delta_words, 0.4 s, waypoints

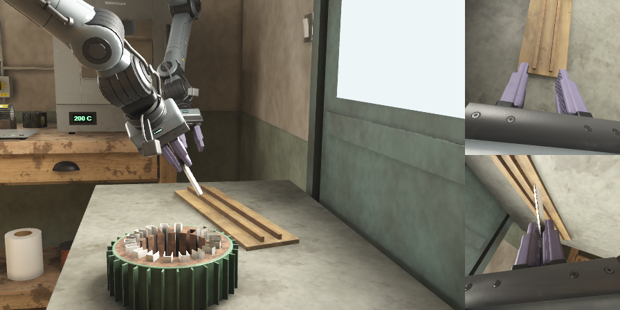R -96 177 913, 36 73 58, -86 50 -9, 10. L -112 228 1396, 29 71 -64, -91 1 -41, 40. Base. Camera 353, 0 18 98, 100 -1 0

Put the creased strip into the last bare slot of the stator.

R right 4 down 9 near 108 tipaway 12 cw 16 tipleft 21 close 2 L right 0 tipaway 0 B500500500
